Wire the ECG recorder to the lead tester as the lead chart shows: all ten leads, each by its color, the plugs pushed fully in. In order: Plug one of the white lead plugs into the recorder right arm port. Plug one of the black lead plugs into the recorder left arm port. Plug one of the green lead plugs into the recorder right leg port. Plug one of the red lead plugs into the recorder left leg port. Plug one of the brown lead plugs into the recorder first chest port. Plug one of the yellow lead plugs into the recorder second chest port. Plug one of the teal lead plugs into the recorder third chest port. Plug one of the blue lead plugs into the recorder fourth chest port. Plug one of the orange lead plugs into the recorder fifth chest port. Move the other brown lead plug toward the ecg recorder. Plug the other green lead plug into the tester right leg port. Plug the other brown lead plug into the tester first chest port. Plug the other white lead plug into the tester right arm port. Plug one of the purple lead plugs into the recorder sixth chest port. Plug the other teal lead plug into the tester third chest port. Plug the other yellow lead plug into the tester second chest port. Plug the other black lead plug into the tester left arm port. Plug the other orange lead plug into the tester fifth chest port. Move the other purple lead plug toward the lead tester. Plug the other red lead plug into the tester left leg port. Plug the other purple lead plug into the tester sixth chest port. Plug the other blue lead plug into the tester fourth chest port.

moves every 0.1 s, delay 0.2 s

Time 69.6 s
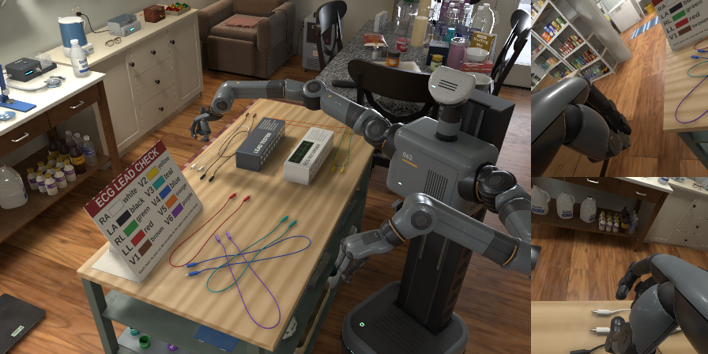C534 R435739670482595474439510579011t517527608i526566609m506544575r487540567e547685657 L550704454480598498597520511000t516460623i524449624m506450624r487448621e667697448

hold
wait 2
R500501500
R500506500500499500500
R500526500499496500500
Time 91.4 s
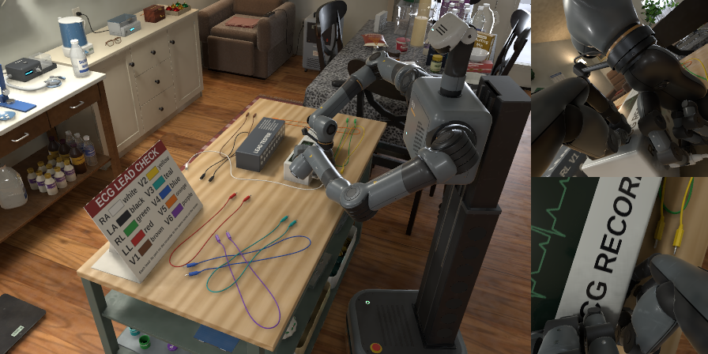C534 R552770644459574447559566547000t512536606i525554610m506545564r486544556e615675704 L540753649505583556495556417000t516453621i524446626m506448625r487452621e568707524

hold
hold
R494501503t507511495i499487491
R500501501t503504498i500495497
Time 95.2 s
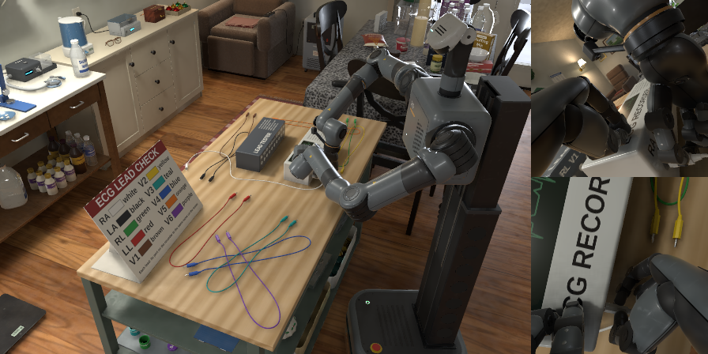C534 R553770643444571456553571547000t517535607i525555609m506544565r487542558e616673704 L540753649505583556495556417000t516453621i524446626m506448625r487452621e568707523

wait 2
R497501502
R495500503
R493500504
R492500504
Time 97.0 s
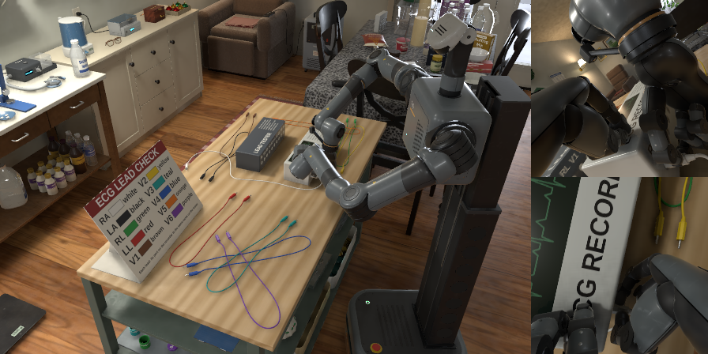C534 R551770644444571457553571547000t516535607i525556610m506545563r486543556e615673704 L540753649505583556496556417000t517453621i524446626m506448625r487452621e568707523

Rt499497499i500501499 L499495499499500500500
R500501500t500494500i501506499m500500502r500499502 L497483495500499500500
R501498500t501493502i501509500m500499505r500499505 L495472489500498500500t501497500i499506498m500502499r500496500
R505487505t502495501i501506500m500500506r500498506 L490465485499496500500t501495499i500506498
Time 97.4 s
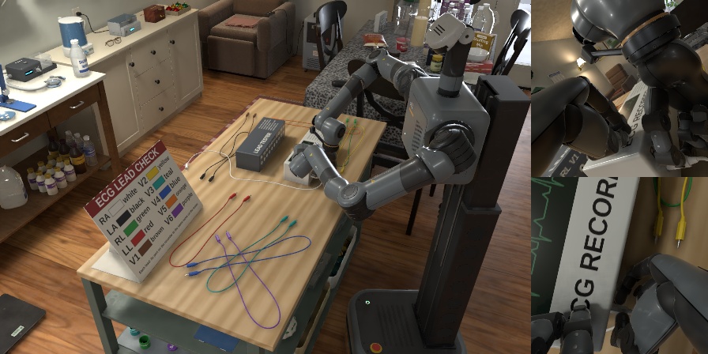C534 R551770644444571456553571547002t515533606i525558609m506545563r486543556e616673704 L539751649505583555496555417000t516456622i524448625m506450625r487452621e567706522

R508475511501500500500t502498501m500500506r500498506 L484462482497494500500t501494498i499507497m500502499e483463479
R509461511503500499500m500500506r500499505 L476460480496492500500t501495498r500499500
R505451509506501497500m500499505r500500504 L469460477496490500500t502494498
R492451514508501496500 L463463474496488500500t501496498
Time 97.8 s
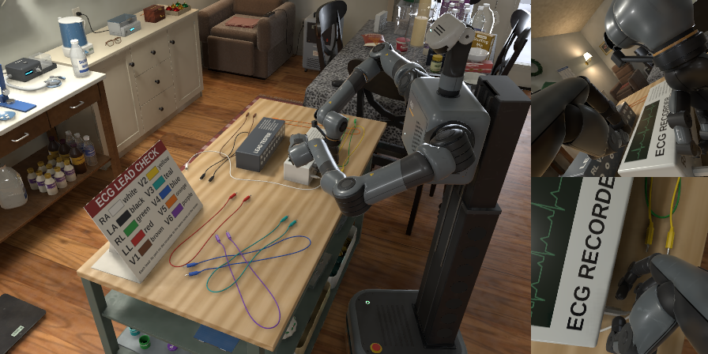C534 R554762647445571457553570548011t517528607i526566609m506545570r487540563e618667705 L533736642501585553502553415000t516455622i524447625m506449625r487448621e561695514

R477456521509501496500 L457465471496487500500t501501500i500503499m500501499
R464469530510501496500m500500501 L453467471495486499500t500502500m500500499
R457482537510501495500 L452470471494485498500
R454491539510502495500 L455471468494485499500
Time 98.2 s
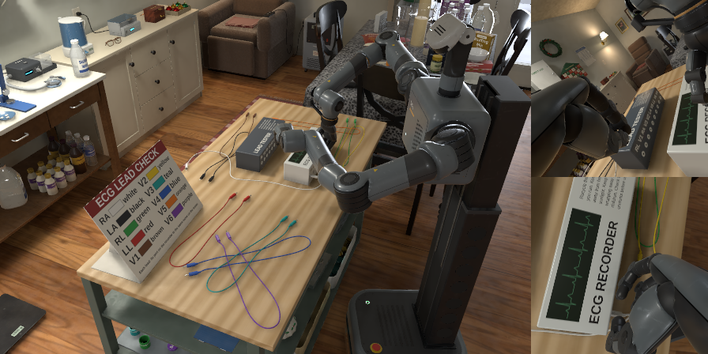C534 R548742655448579467557561555011t517527607i526566609m506544574r487540566e621655705 L516719630491588547518548414000t516456622i524447625m506449625r487448621e559685505

R454495539511502495500 L459469463494485499500
R455498539512502495500 L466467457495484498500t500501500e503476480
R455500539512502496500 L473467452495484498500
R455503539512502496500 L481467449494485498500i500502499
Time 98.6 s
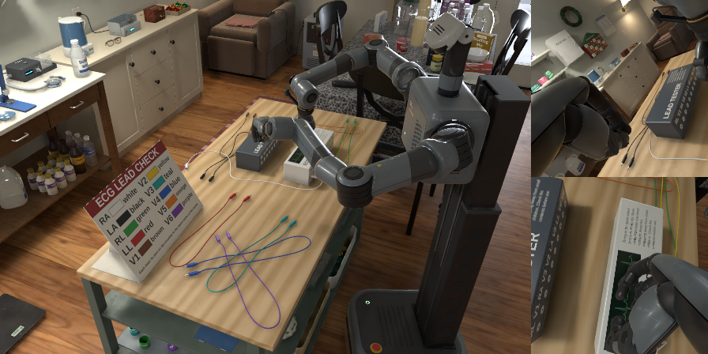C534 R529738672454587481563547562011t517527607i526566609m506544575r487540566e611662703 L497706614484592536538540417000t516457622i524447625m506449624r487448621e559677500

R455506539512502495500 L488468447494485497500i500502499
R457510537511501495500 L495469446495485497500
R461515533510501496500 L501470444495485496500
R472521523509501497500 L505471443495486496500m500501500e522476470
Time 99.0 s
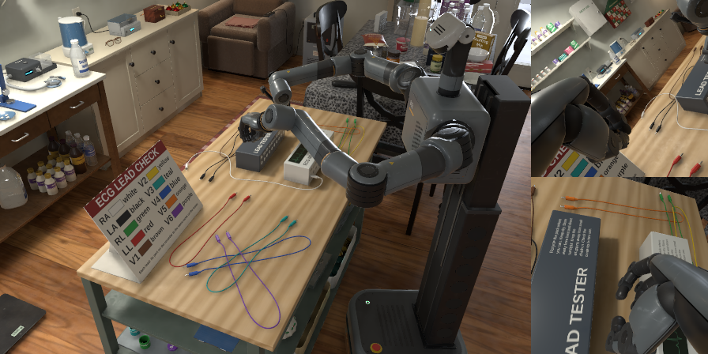C534 R509740690461592496567532567011t517527607i526566609m506544575r487540566e596670697 L490691591480595525559532426000t516457622i524447625m506449624r487448621e563667488

R484523513507501498500 L508471444496488496500e526475470
R493516506505500500500 L509472444497489496500
L509474447497490497500
R500501500501500501500 L507478454497492497500
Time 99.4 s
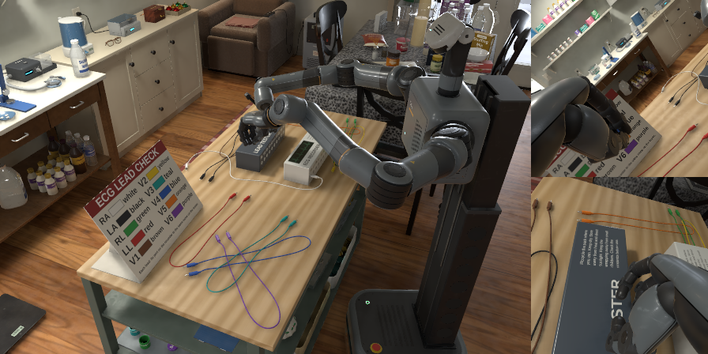C534 R499748699466594506570521569011t517527608i526566609m506544575r487540566e582676687 L492679566481597516574525438000t516458622i524447625m506449624r487448621e573657475

L505485463498494497500
L502493480
L500498494
Lt500501500
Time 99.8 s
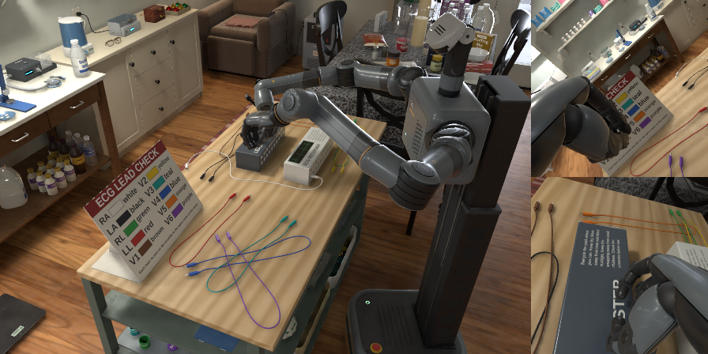C534 R499749699465593507569521569011t517527608i526566609m506544575r487540566e582677686 L495670547483598511582521446000t516458622i524447625m506449624r487448621e583651466

hold
hold
hold
hold
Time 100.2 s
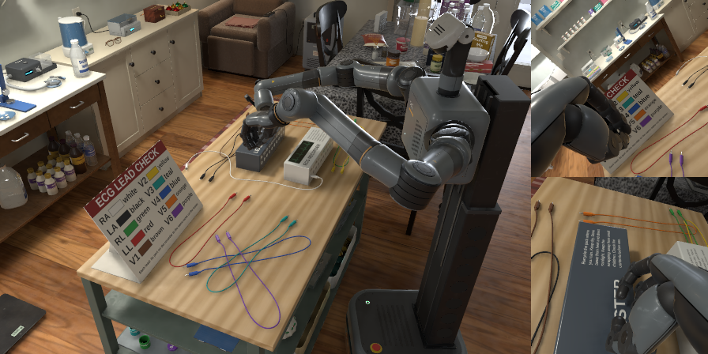C534 R499749699465593507569521569011t517527607i526566609m506544575r487540566e582677686 L495670547483598511582520446000t516458622i524447625m506449624r487448621e584651466

R501499498
hold
hold
hold
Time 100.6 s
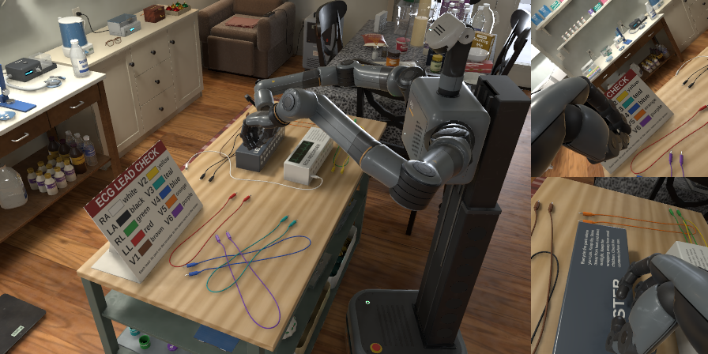C534 R499749698465593507569521569011t517527607i526566609m506544575r487540566e582676686 L495670547483598511582520446000t516458622i524447625m506449624r487448621e584651466

B500500504
B500500516
B500500535
R499499497 L500500497 B500500552
B500500562
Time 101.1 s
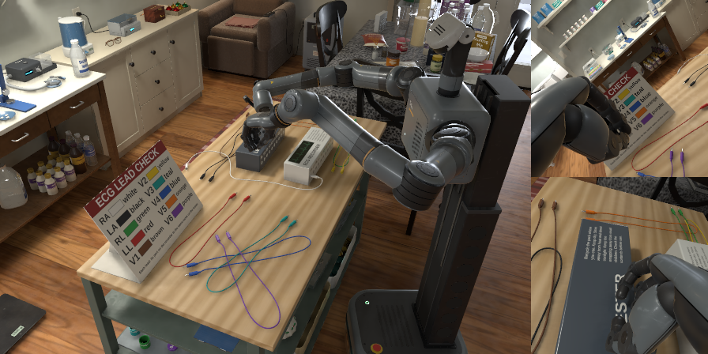C534 R496749695464593506567521571011t517527607i526566609m506544575r487540566e580676685 L496670544483598510583520448000t516458622i524447625m506449624r487448621e586651465

L501501495 B500500564
R500499499 B500500558
L501499502 B500500547
B500500529
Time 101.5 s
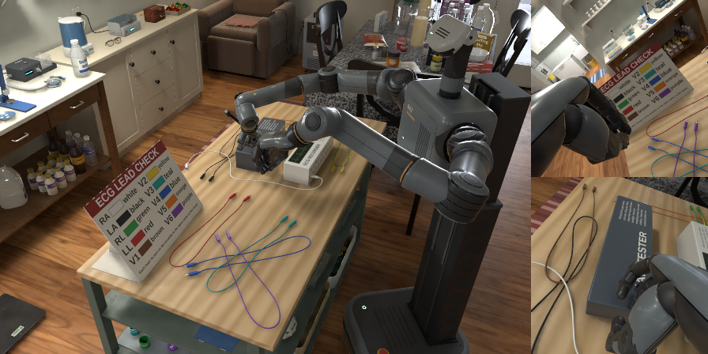C534 R477748663464593500553521582011t517527608i526566609m506544575r487540566e563676672 L505671514482598508591520464000t516458622i524447625m506449624r487448621e606651455

R501501503 L500499504 B500500511
R501501504 L499500504499500500500
hold
hold
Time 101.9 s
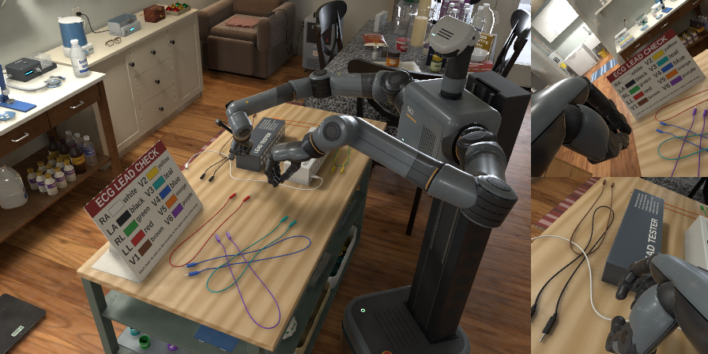C534 R471748650464593498547520586011t517527608i526566609m506544575r487540566e554676662 L510670504481598506594520471000t516458622i524447625m506449624r487448621e619651451

hold
hold
hold
Lt500500501
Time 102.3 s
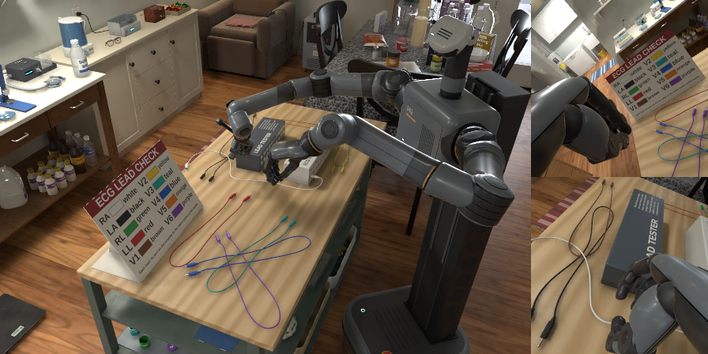C534 R471749651464593497547521586011t517527608i526566609m506544575r487540566e554676663 L509670505481598505594520471000t516458622i524447625m506449624r487448621e618651452

hold
hold
R500512500502500500500
R500526500504501499500
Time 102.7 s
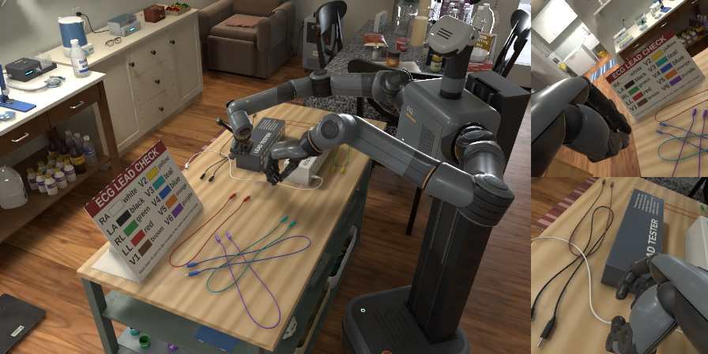C534 R471749652464593497547521586011t517527608i526566609m506544575r487540566e554676663 L509670505481598505594520471000t516458622i524447625m506449624r487448621e618651452

R500536501505501498500
R499540501505501499500
R499537501505501499500
R500530501
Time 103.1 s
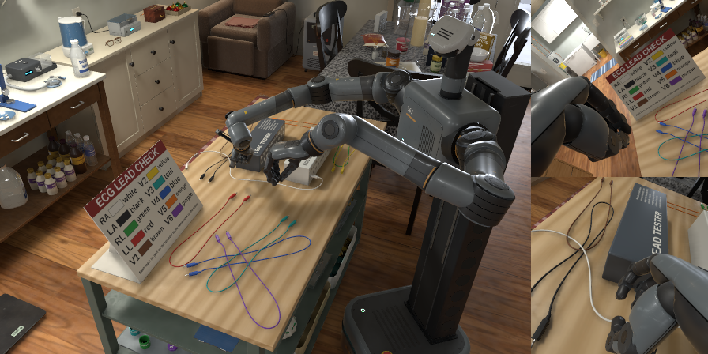C534 R471760652466594503548515586011t517527607i526566609m506544575r487540566e553681658 L510670505481598505594520471000t516458622i524447625m506449624r487448621e618651452

R501516500502500500500
R501505501
hold
hold
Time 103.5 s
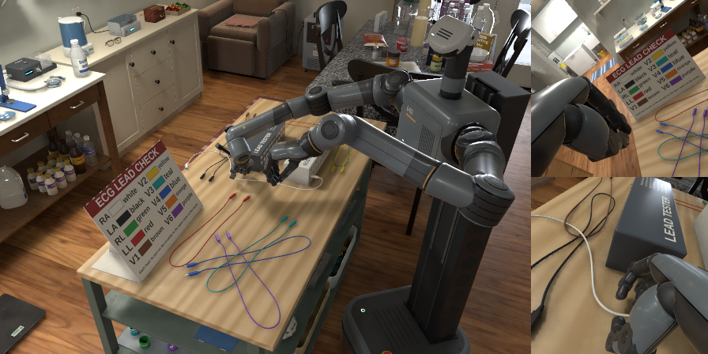C534 R471771652467594507549511587011t517527608i526566609m506544575r487540566e551687650 L509670505481598505594520471000t516458622i524447625m506449624r487448621e618651452

hold
hold
R500500500500502500500
R501502500500506500500
R501503501500508500500
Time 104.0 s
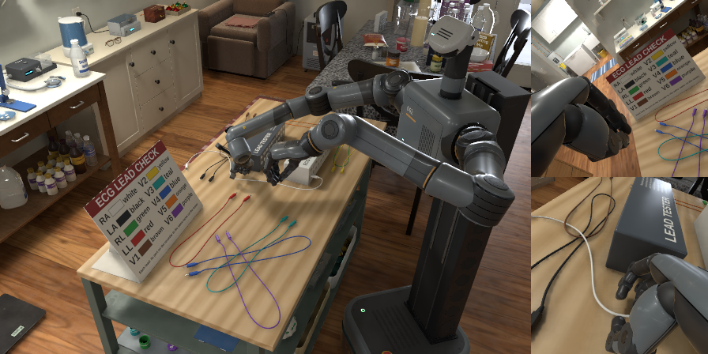C534 R471771653466594507549511587011t517527607i526566609m506544575r487540566e551687650 L509670505481598505594520471000t516458622i524447625m506449624r487448621e618651452

R501504501500509500500 Lt500501500
R501504501500509500500
R501504501500509500500
R501504501500507500500
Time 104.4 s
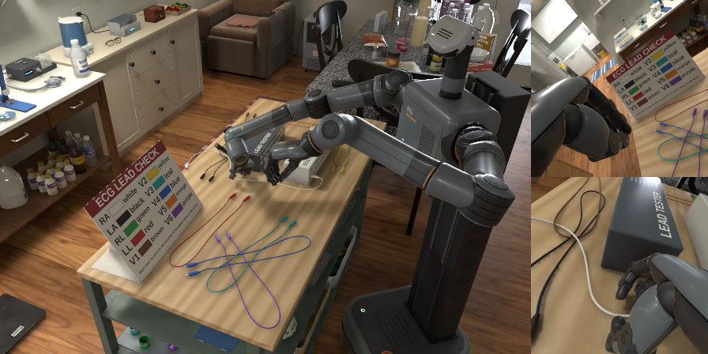C534 R471772653467594511558511581011t517527607i526566609m506544575r487540566e550689645 L510670505481598505594520471000t516458622i524447625m506449624r487448621e618651452

R501505500
R501505500
R501505501
R500506501
